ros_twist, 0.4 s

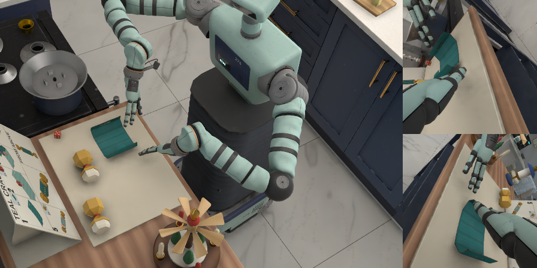R 460 -112 79, 15 -24 -96, 56 82 -12, 25, tips 47 87 63, 23 120 81, 3 129 86. L 476 135 29, 19 22 -96, -41 90 13, 25, tips 47 -87 62, 22 -121 81, 4 -129 85. Base. Camera 1045 838 1433, -43 -42 -80, -79 60 11

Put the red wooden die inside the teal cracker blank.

right_twist: {linear: {x: 0.000, y: 0.000, z: 0.000}, angular: {x: 0.00, y: 0.00, z: 0.00}}
right_gripper: {position: 0.065}
right_thumb: {thumb_x: -0.025, thumb_y: -0.194, thumb_z: 0.101}
right_index: {index_x: -0.011, index_y: -0.069, index_z: 0.053}
right_middle: {middle_x: 0.000, middle_y: -0.075, middle_z: 0.042}
left_twist: {linear: {x: 0.000, y: 0.000, z: 0.000}, angular: {x: 0.00, y: 0.00, z: 0.00}}
left_gripper: {position: 0.025}
left_thumb: {thumb_x: 0.000, thumb_y: 0.000, thumb_z: 0.000}
left_index: {index_x: 0.000, index_y: 0.000, index_z: 0.000}
left_middle: {middle_x: 0.000, middle_y: 0.000, middle_z: 0.000}
cmd_vel: {linear: {x: 0.000, y: 0.000}, angular: {z: 0.000}}
